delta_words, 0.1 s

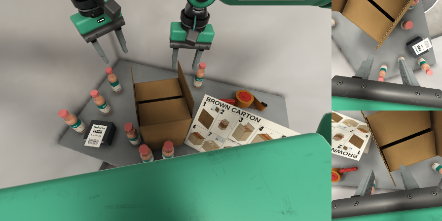R 62 315 369, -6 100 -1, -100 -6 0, 56. L -157 277 377, 9 99 3, -79 10 -61, 56. Base. Head -10 58. Camera 749, 0 85 52, 100 0 0

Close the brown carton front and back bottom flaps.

R left 7 down 2 near 24 tipaway 1 ccw 12 tipright 3 L right 25 down 23 near 46 cw 15 tipleft 3 B500500500 E500500
